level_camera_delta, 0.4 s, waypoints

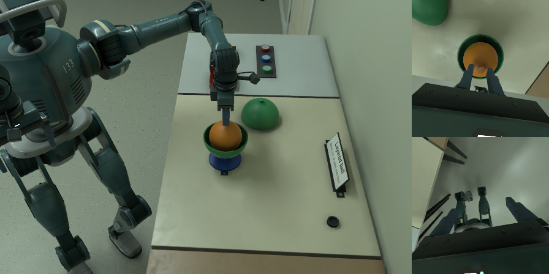R -429 701 658, 0 100 0, -75 0 -66, 110. L 48 851 941, 2 100 -1, -5 -1 -100, 30. Base. Camera 1039, -1 70 71, 100 2 0

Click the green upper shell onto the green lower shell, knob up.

R500500500 L584519628501500501506 B500500500
